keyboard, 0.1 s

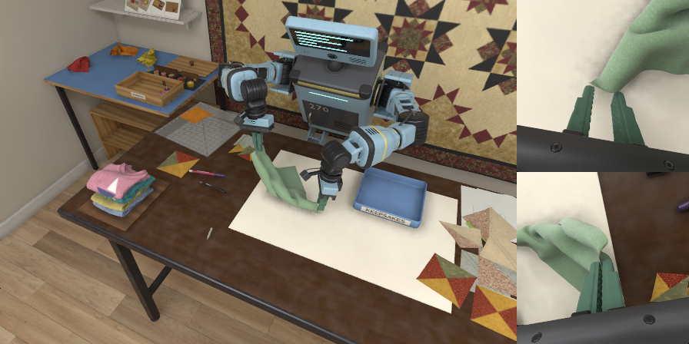R -8 741 935, 6 98 -19, -90 14 42, 2. L 203 857 771, -12 99 -5, 5 5 100, 22. Base. Camera 900, -1 68 74, 100 1 0

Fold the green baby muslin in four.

R> z3 L> r3 s1 z6
